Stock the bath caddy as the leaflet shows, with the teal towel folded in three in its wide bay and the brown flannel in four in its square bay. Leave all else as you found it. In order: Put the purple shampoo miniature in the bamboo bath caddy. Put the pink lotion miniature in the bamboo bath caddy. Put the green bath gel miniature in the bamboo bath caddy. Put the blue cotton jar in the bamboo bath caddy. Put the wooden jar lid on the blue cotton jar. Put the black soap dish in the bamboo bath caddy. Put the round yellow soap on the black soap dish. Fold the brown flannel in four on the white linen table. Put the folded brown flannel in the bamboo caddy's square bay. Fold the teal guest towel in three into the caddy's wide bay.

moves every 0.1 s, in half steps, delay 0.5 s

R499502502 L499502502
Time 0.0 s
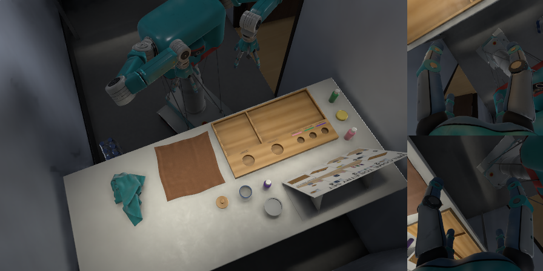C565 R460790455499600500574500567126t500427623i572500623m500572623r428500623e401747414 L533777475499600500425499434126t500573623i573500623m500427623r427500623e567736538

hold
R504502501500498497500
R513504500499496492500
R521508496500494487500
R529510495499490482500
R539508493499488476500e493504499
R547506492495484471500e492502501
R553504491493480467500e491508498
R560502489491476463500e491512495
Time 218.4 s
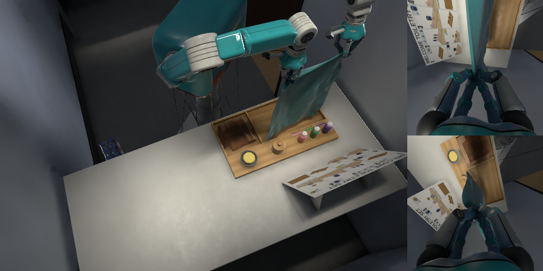C565 R559718404500600500571500570002t500496624i506500622m500511625r491500624e490660382 L613718426508598481409515539000t500509624i507500624m500496627r493500624e585689500

hold
hold
R499502502
R500508500 L502504501
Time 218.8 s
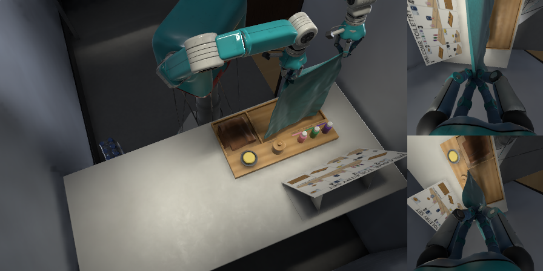C565 R559718404500600500571500570002t500496624i506500622m500511625r491500624e490660382 L613718426508598481409515539000t500509624i507500624m500496627r493500624e585689500

R502516501 L504510501
R506526502 L507518501
R512534502 L509522502
R513538500500502500500 L512526502
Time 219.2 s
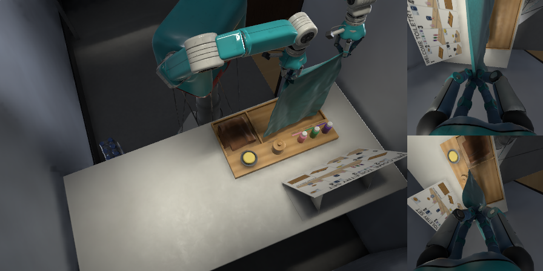C565 R559718404500600500571500570002t500496624i506500622m500511625r491500624e490660382 L613718426508598481409515539000t500509624i507500624m500496627r493500624e585689500

R512540502 L510526500
R512540502 L510526500
R509538502 L510524500
R506528502 L507518501
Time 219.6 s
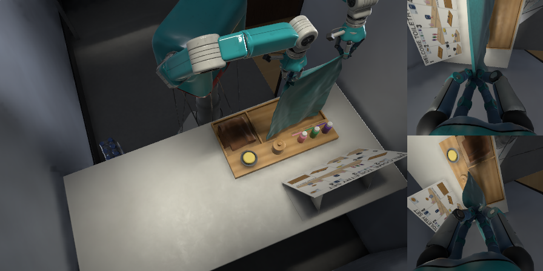C565 R560722404500600500571500570002t500496624i506500622m500511625r491500624e491661381 L614721425508598481409515539000t500509624i507500624m500496627r493500624e585690500

R504520501 L504512501
hold
hold
hold
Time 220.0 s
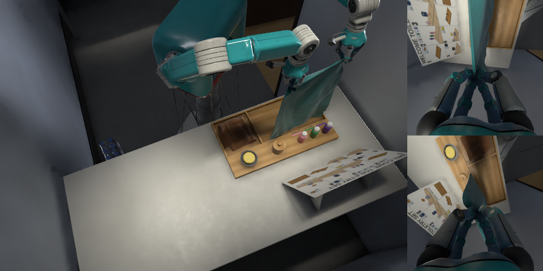C565 R564731404500600500572500570002t500496624i506500622m500511625r491500624e496664381 L617727425508598481409515539000t500509624i507500624m500496627r493500624e587694501

hold
hold
hold
hold
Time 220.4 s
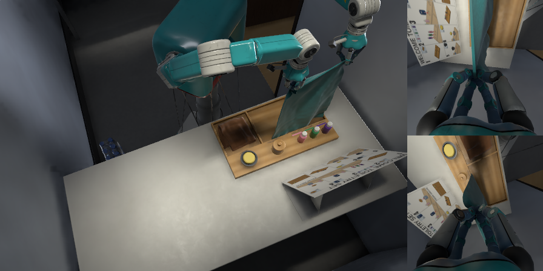C565 R565734404500600500572500570002t500496624i506500622m500511625r491500624e497665381 L618728425508598481409515539000t500509624i507500624m500496627r493500624e588694501

hold
hold
hold
hold
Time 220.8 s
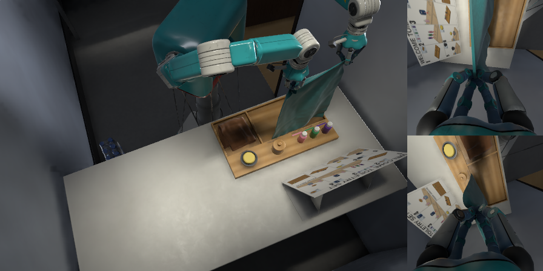C565 R565734404500600500572500570002t500496624i506500622m500511625r491500624e497665381 L618728425508598481409515539000t500509624i507500624m500496627r493500624e588694501

hold
hold
hold
hold
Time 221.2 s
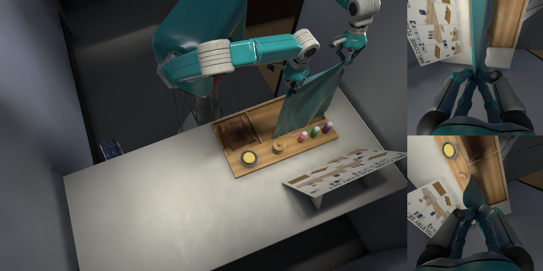C565 R565734404500600500572500570002t500496624i506500622m500511625r491500624e497665381 L618728425508598481409515539000t500509624i507500624m500496627r493500624e588694501

hold
hold
hold
R497500500 L499504502
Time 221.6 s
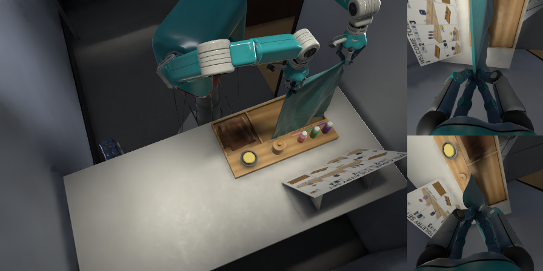C565 R565734404500600500572500570002t500496624i506500622m500511625r491500624e497665381 L618728425508598481409515539000t500509624i507500624m500496627r493500624e588694501

R497496500 L497506500
R498492499 L498508499
R498492499 L498508499
R496496502 L497510500
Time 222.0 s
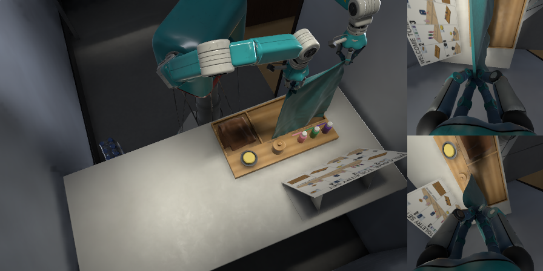C565 R565734404500600500572500570002t500496624i506500622m500511625r491500624e497665381 L618728425508598481409515539000t500509624i507500624m500496627r493500624e588694501

R494502508498498499500 L495512506
R490518523498496499500 L490522523
R483532538499494502500 L483534540
R480540548499492502500 L480540548
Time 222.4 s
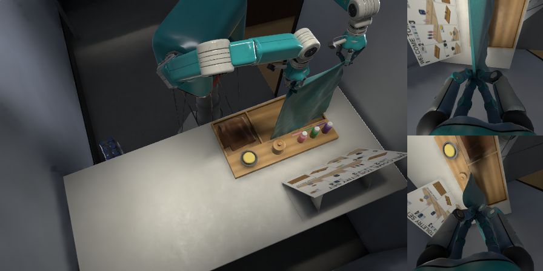C565 R565732404500600500572500570002t500496624i506500622m500511625r491500624e497665381 L618730425508598481409515539000t500509624i507500624m500496627r493500624e588695501

R480542551500492500500 L480544551
R480542548501492498500 L480544548500500503500
R480542548500492500500 L480544548
R479544549500492500500 L479544549
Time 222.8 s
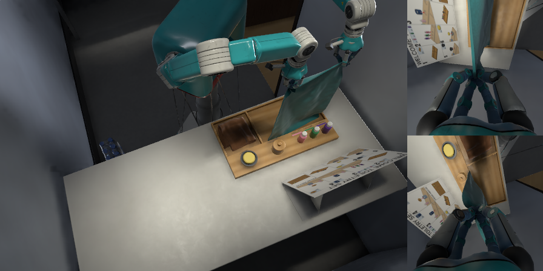C565 R563736408500600499570501572002t500496624i506500622m500511625r491500624e497664382 L616734429508598481409515539000t500509624i507500624m500496627r493500624e592696508

R480544551500492500500e515496532 L480542551
R479542549500492500500e514490544 L480542548
R479542549500492500500e513488551 L480542548
R479542549502492501500e513492554 L479542549
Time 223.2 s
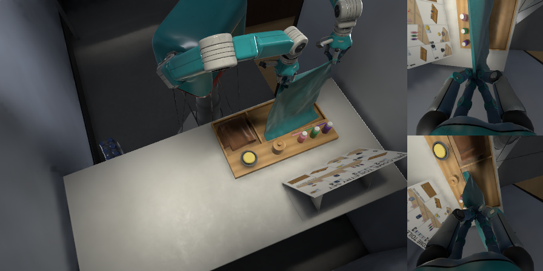C565 R559744417500600499566500575002t500496624i506500622m500511625r491500624e499664385 L613742438507598480409515539000t500509624i507500624m500496627r493500624e596699518

R480542548500492500500e511494557 L481544549
R481540546500492500500e512496556 L481542546
R483536540500494500500e512502543 L483538540
R489528520e511506522 L491528521
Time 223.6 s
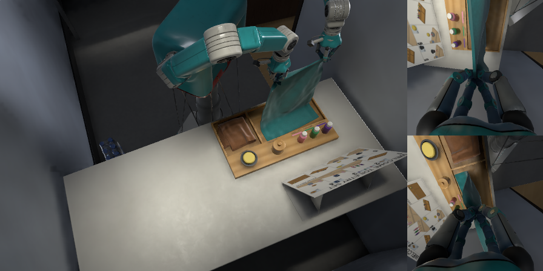C565 R555753428500600499561501579002t500496624i506500622m500511625r491500624e503663392 L608751449508598480409515539000t500509624i507500624m500496627r493500624e599702530

R498522496e509508502 L500522497
R508530473e514512488 L508526473
R515540458 L515538458
R517542452500502500500 L517544452
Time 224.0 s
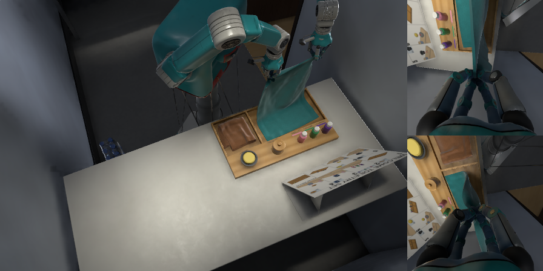C565 R551763439500600499556501583002t500496624i506500622m500511625r492500624e506662407 L604761460508598480409515539000t500509624i507500624m500496627r493500624e600706543

R517542452 L517544452
R516542454500502500500 L516542454
R515544453500504500500 L516542454
R517544452 L518542455
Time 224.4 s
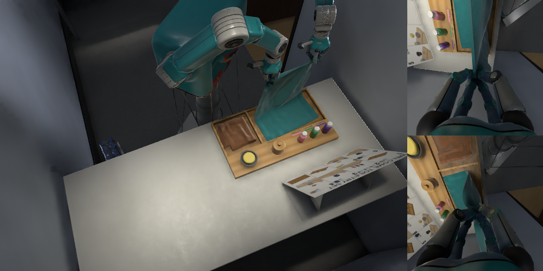C565 R552769435500600499556501583002t500496624i506500622m500511625r492500624e510665405 L606767456507598480409515539000t500509624i507500624m500496627r493500624e601709538

R517544452498502499500 L518542455
R516542454 L517542452
R515542453500502500500 L517542452500500497500
R515542453500504500500 L516542454
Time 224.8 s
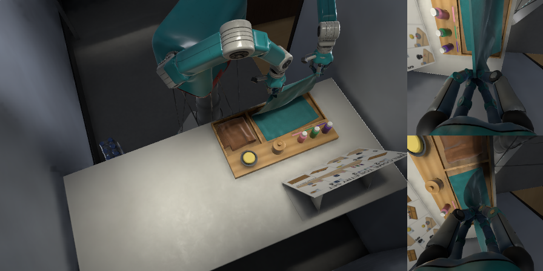C565 R556778424499600500558500581002t500496624i506500622m500511625r492500624e514671400 L610777445507598481409514539000t500509624i507500624m500496627r493500624e602715527

R515544453 L516542454
R516542454498502499500e511542463 L518542455
R516542454e510542462 L517542452
R516542451500504500500 L517540452498500499500
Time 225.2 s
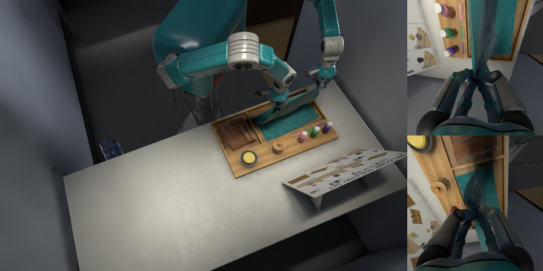C565 R560786415500600500559501581002t500496624i506500622m500511625r492500624e518676396 L613785436507598481409514539000t500509624i507500624m500496627r493500624e601720519

R515540456 L516538454
R509532469 L513530467
R504524482 L505522484
R494524508502500501500 L494524511
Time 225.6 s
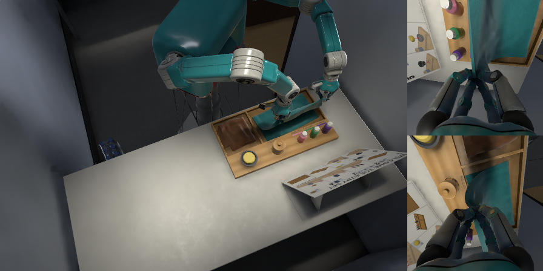C565 R564797403500600500561500579002t500496624i506500622m500511625r492500624e521687387 L618796424507598481409514539000t500509624i507500624m500496627r493500624e596729503

R487528533502498504500 L487530536
R481534549502498504500 L483536548
R479538552502496504500 L479538552
R477538551503496505500 L479540552
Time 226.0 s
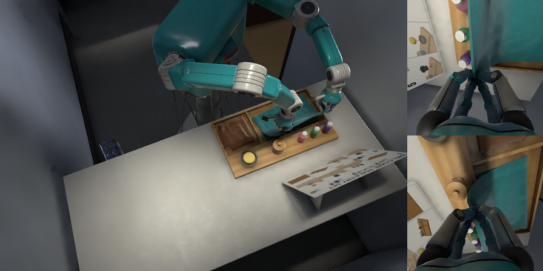C565 R567803396500600500562500578002t500496624i506500622m500511625r491500624e523694383 L620803417507598481409514539000t500509624i507500624m500496627r493500624e591734494

R477538551503496505500 L479540552
R477538551503496505500 L479540552
R477538551503496505500 L479540552
R479538549503496505500 L477540551
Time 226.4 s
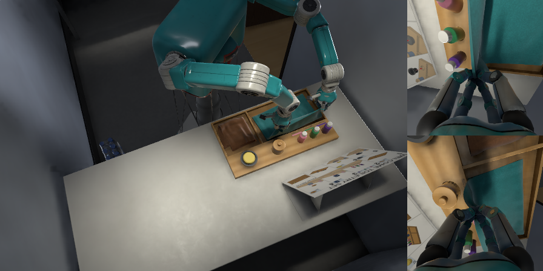C565 R564810403497600501561501579002t500496624i506500622m500511625r492500624e526697386 L617809424507598480409515539000t500509624i507500624m500496627r493500624e594736500

R479538549503496505500 L477540551
R477540551503496505500 L480538551
R479538549503496505500 L480538551
R482532542503498505500 L484532543e505502529
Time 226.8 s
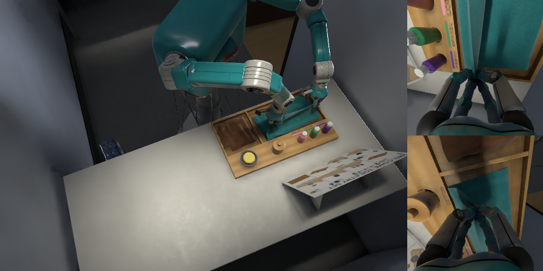C565 R560818414493600504558501581002t500496624i506500622m500511625r492500624e530702392 L613818435508598480409515539000t500509624i507500624m500496627r493500624e598739512

R484524533502498504500 L485526534
R491514518 L491514518
hold
hold
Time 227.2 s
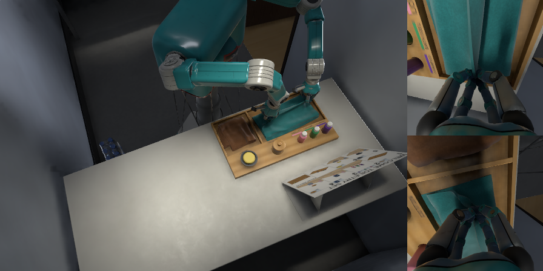C565 R555826425489599506556501583002t500496624i506500622m500511625r492500624e533709399 L608826446508598480409515539000t500509624i507500624m500496627r493500624e600741521

R497504500
Rr525500482 L500502500502500501500i476500483m500531480r524500483
Rt500509493i488500491m500481487r515500489 Lt500491493i486500489m500519488r514500489
Rt500489498i508500499m500502496r495500497 Lt500508498i506500497m500496496r494500497
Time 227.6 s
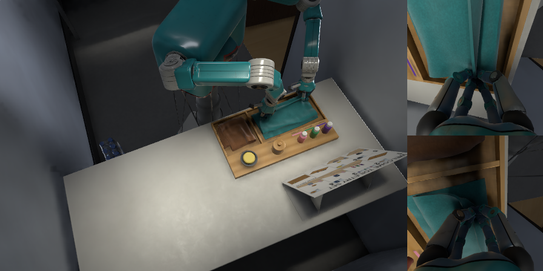C565 R553830431486599507555502583002t500496624i506500622m500511625r492500624e535714403 L606830452508598480409515539000t500509624i507500624m500496627r493500624e601742526

Rt500476500i522500501m500516498r481500499 Lt500519499i520500499m500477496r479500499
Rt500479500i524500502m500519499r478500500 Lt500520501i523500500m500473496r478500500
Rt500484500m500518500r478500501 Lt500515501m500475496r480500500
Ri508500501m500508501r487500501 Lt500505500i509500500m500488499r491500500
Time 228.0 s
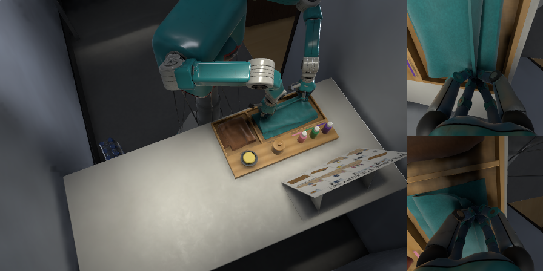C565 R553830431486599507555502583002t500496624i506500622m500511625r492500624e535714403 L606830452507598481409514539000t500509624i507500624m500496627r493500624e601742526

Rt500497500m500502500r497500500 Li502500500m500497500r498500500
Rr501500500 Lt500499500m500501501
Ri498500499m500498499r501500500
Rt500504499i492500498m500493498r506500499
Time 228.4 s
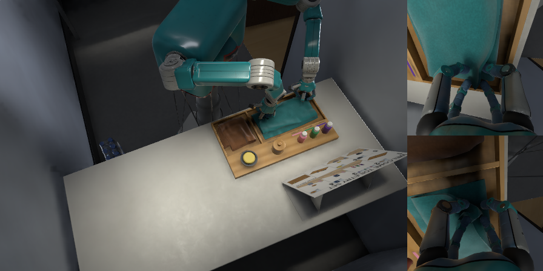C565 R552830431486599507555502584037t500475623i525500623m500525623r475500622e535714403 L606830452507598481409514539038t500528623i525500623m500477623r475500623e601742526

Rt500508498i487500496m500489497r510500497
hold
Ri495500499m500495499r505500499
Rt500501501i500500501m500499501r500500501
Rt500499501i502500502m500502502r498500502
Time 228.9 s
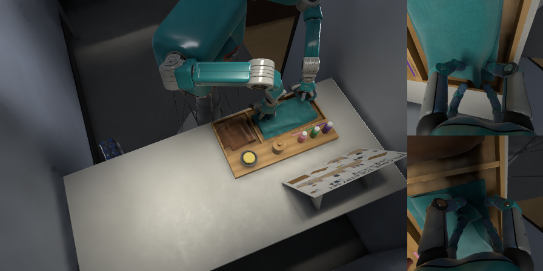C565 R553830431486599507555502584045t500470623i529500623m500529623r469500623e535714403 L606830452507598481409514539046t500530623i530500623m500470623r470500623e601742526

hold
Ri501500501 L500502500
Ri501500501
Rt500500501m500501501r499500501
hold
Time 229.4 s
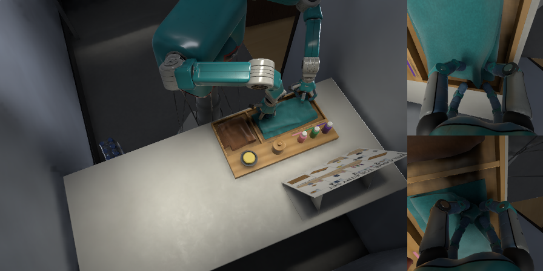C565 R553830431486599507555502584031t500477622i520500622m500522622r476500622e535714403 L606830452507598481409514539046t500530623i530500623m500470623r470500623e601742526

Rt500499500i501500500m500501500r499500500 L497500500t500505500i505500500m500495500r496500500
R499496502t500495500i506500500m500505500r495500500 L497494500t500512500i512500500m500488500r488500500
R498490503t500488501i514500501m500513501r489500501 L498488503
R496478505t500484501i519500501m500517501r485500501 L498478506
R498468506t500487500i515500500m500514500r488500500 L495470506
R497458508 L495460506
R495454506 L495454506
R495462506m500502500r498500500 L495462506
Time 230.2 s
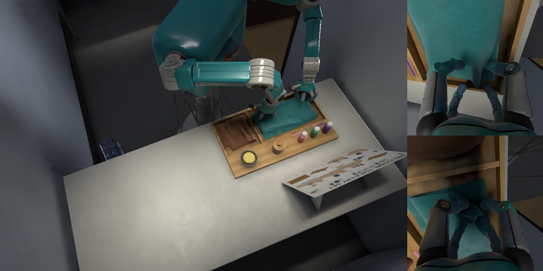C565 R553830431486599507555502584035t500475623i522500623m500524623r474500623e535714403 L606830452507598481409514539056t500535623i534500623m500466623r466500623e601742526

R496476505 L496474505
R498488503 L498488503
hold
hold
